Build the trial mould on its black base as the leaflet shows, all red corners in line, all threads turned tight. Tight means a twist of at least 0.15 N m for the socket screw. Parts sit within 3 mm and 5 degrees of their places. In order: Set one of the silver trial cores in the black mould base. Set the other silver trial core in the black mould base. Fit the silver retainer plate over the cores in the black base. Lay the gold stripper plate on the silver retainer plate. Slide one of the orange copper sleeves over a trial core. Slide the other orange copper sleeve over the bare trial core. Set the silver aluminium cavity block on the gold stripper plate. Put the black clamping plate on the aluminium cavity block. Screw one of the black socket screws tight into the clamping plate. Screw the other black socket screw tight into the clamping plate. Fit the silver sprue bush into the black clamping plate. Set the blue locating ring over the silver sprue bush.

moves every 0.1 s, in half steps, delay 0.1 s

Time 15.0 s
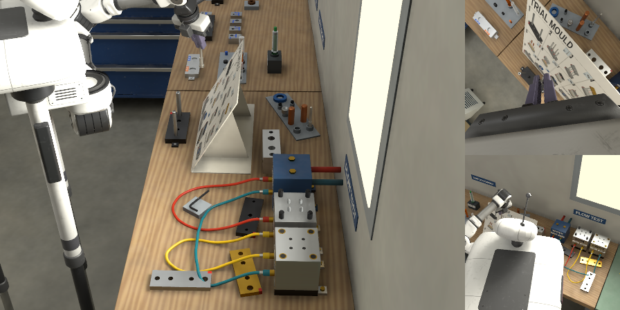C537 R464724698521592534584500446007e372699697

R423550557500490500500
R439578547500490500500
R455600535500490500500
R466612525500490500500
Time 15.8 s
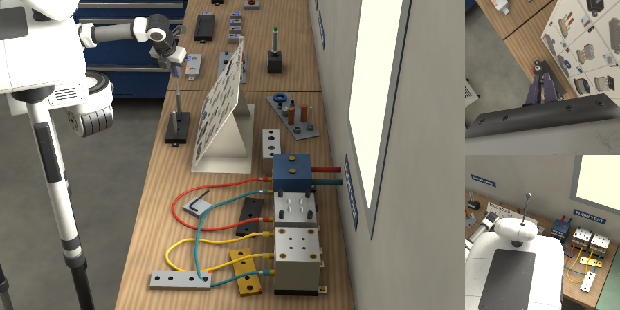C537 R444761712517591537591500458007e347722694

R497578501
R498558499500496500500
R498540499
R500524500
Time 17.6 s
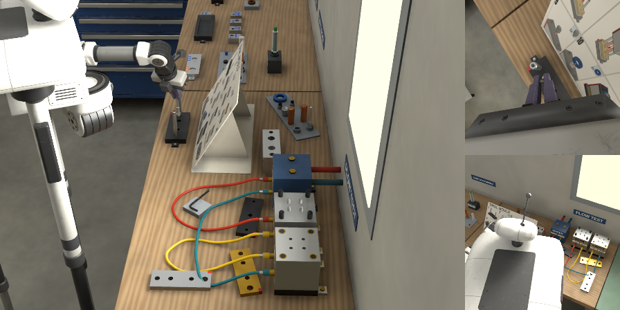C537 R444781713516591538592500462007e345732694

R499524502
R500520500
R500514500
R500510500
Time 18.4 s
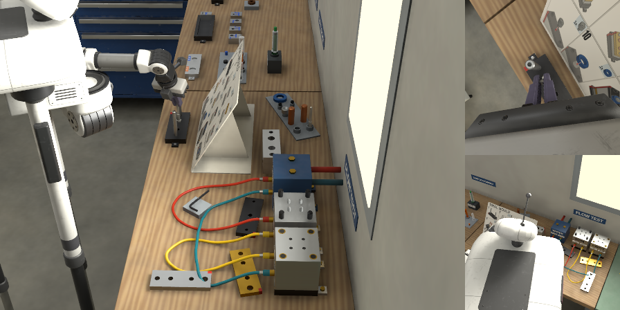C537 R444788713516591538592500462007e344736694

hold
hold
R500502500500500500521
hold
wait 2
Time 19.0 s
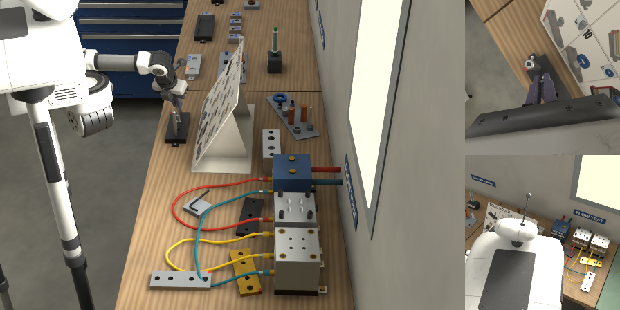C537 R444788713516591538592500462007e344737694

hold
hold
hold
hold
R500492500
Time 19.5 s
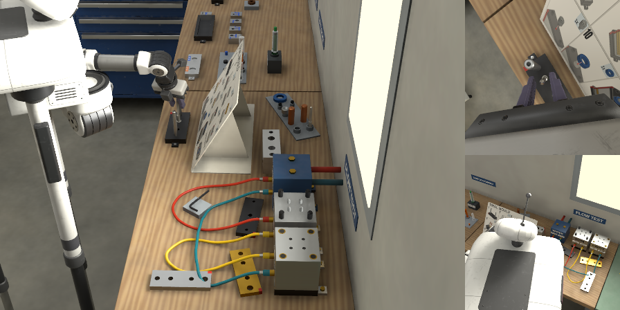C537 R444789713516591538592500462028e344737693

R500480500
R502464501
R504450500
R519440499
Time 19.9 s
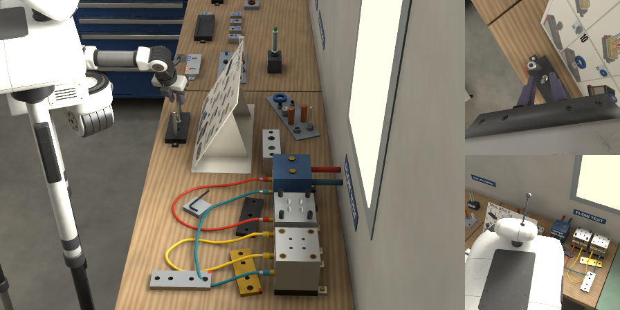C537 R444783713516591538592500462028e344735694

R540436501
R561430500
R575422499
R583416496497500496500
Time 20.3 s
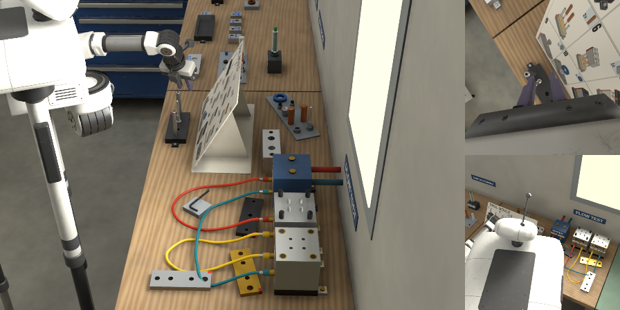C537 R453769713516591538592500461028e353727698

R589416495495500493500
R591418494493502492500
R592420492492504489500
R595422491493504487500
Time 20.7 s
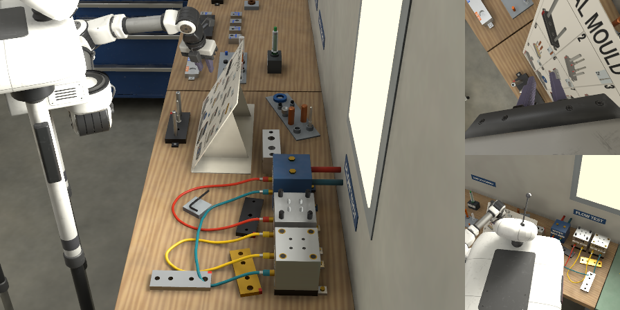C537 R472751712520592534592494461028e371718703

R599426488491504486500e585480506
R603438484491504486500
R607458481493502487500
R610484479497502489500
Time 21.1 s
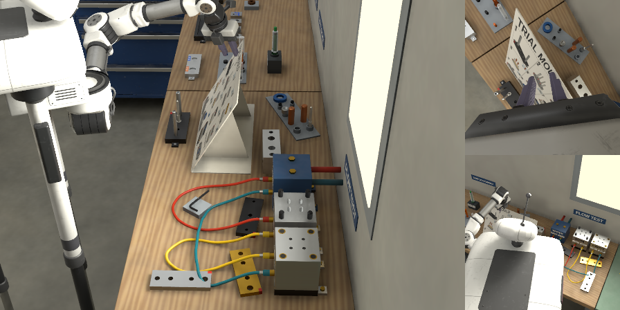C537 R493737709530592527590483459028e389713704

R611514477497502492500
R610542481
R605560485504498502500
R598568490508498506500
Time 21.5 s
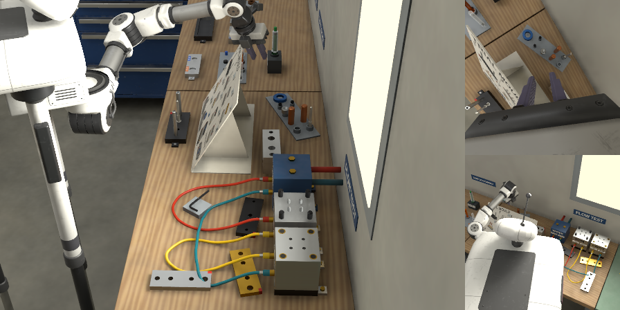C537 R516741705533591525589479459028e409712702

R595572491511498510500
R591578494513496514500
R590580495512496515500
R586578495510496515500
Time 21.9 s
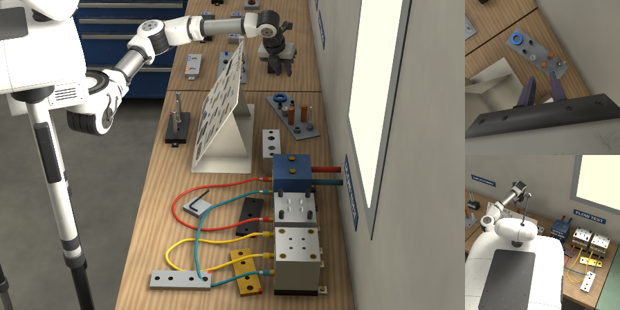C537 R536756703524591532591490460028e431715696

R581574497510496512500
R569566498507498508500
R556556497504500505500
R541542499504500502500
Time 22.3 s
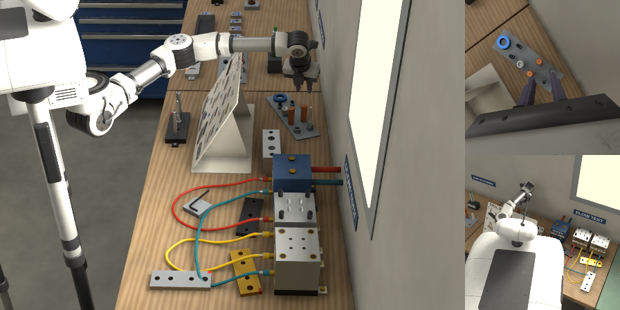C537 R552771702516592537592500462028e452722683

R529530501
R517520502
R508512502
R504506500
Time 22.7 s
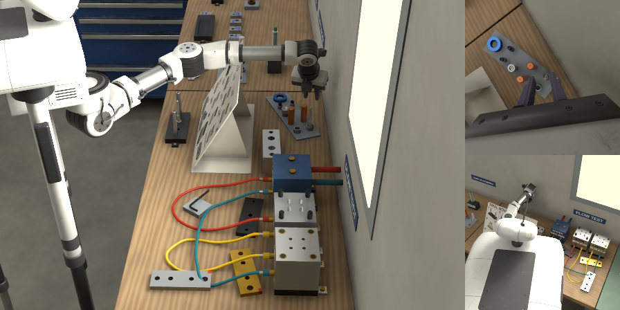C537 R558777702515591538592501462028e459726677

hold
hold
hold
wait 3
Re499480497
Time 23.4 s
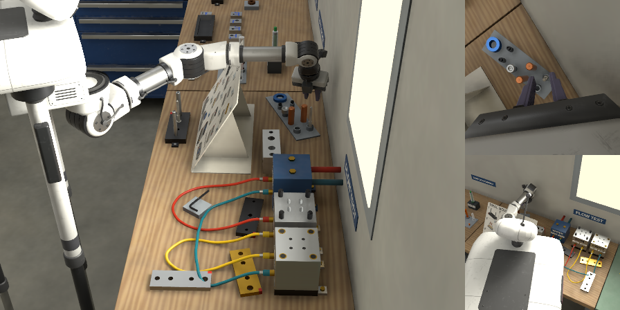C537 R558777702515591538592501462028e459726676

Re501466494
Re503460490
Re501464489
Re502464488
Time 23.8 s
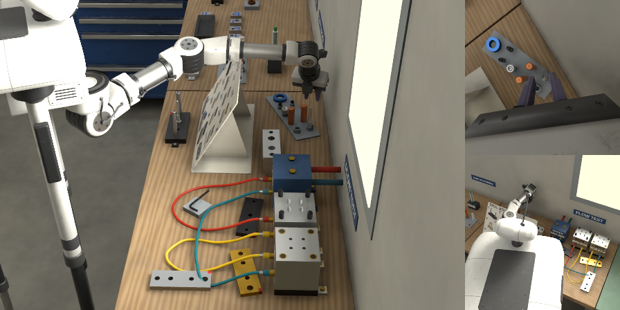C537 R558777702515591538592501462028e459721675

hold
hold
Re502494496
hold
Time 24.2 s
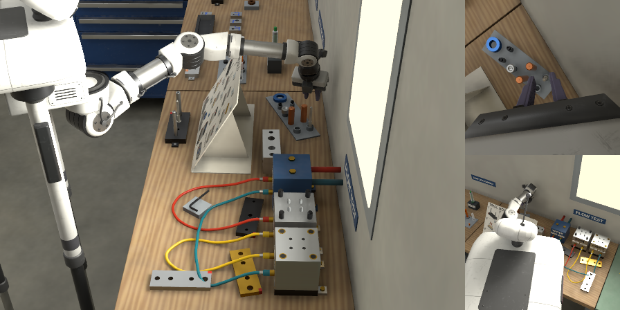C537 R558777702515591538592500462028e459716673

hold
hold
R500512500
R498524499
R498530499500498500500
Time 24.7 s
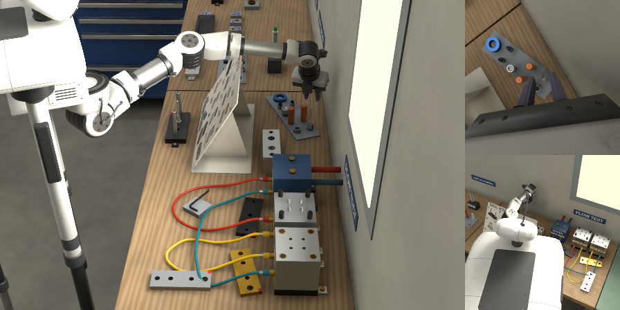C537 R558778702515591538592500462028e460715673

R498530499
R501526498
R501522498
R501518498
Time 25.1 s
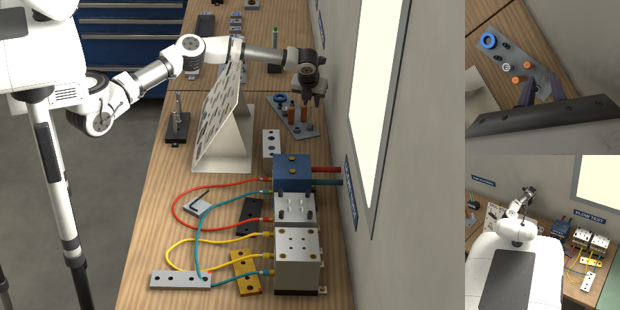C537 R558784702515591538593501463028e460718674

R500518500
R499518502
R499520502
R500518500
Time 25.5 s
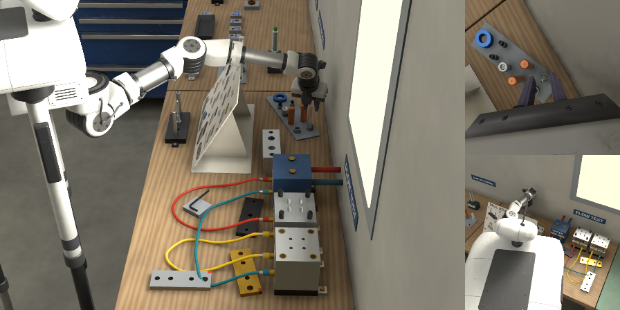C537 R558788702515591538593500463028e460720674

R500516500
hold
R500504500
hold
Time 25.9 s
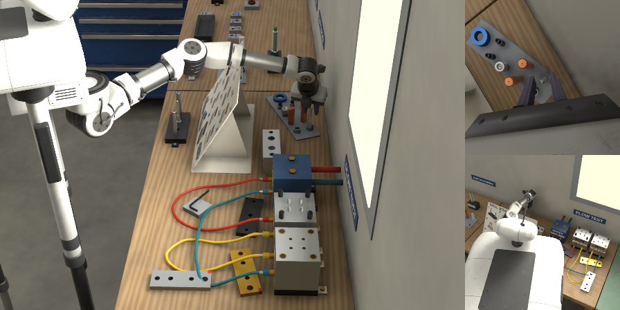C537 R558791702515591539593501463028e460722674

hold
R500500500500500500472
hold
hold
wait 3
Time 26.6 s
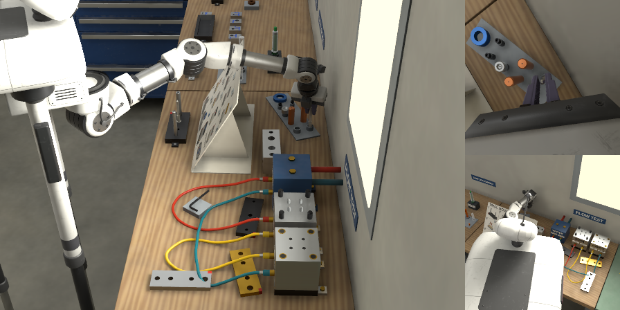C537 R558791702515591539593501463008e460722674

hold
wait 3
R500492500
R500480500
R497464501
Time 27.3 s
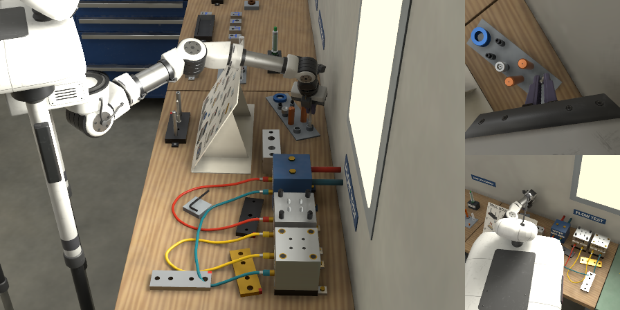C537 R558790702515591539593501463007e460721674

R495452502
R482436504
R468420506
R452406509499498502500
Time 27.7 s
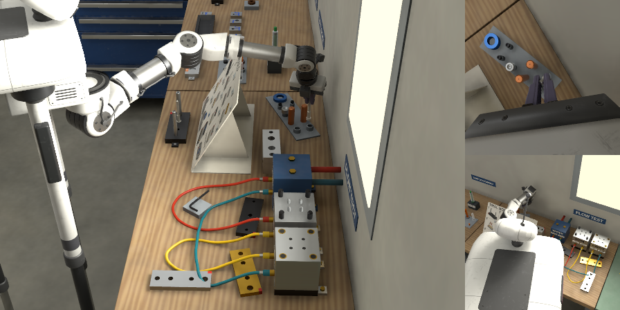C537 R556779702515591539593500462007e458716675

R442398512499494502500
R437396512499494502500e440452532
R434396513500494500500e442480542
R434396513500494500500e443492540
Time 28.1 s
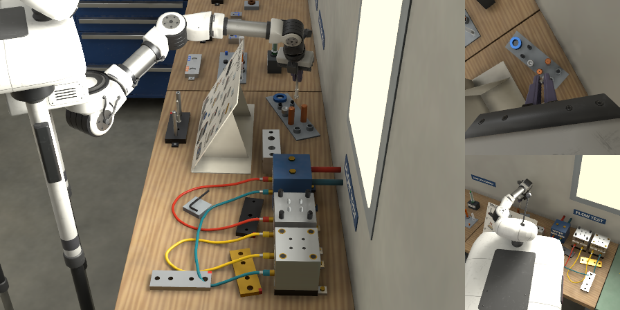C537 R544757704514591539594501465007e447703681

R434396515499492502500e448490529
R435396511499492502500e456472515
R437398508499492502500
R435410500500494500500
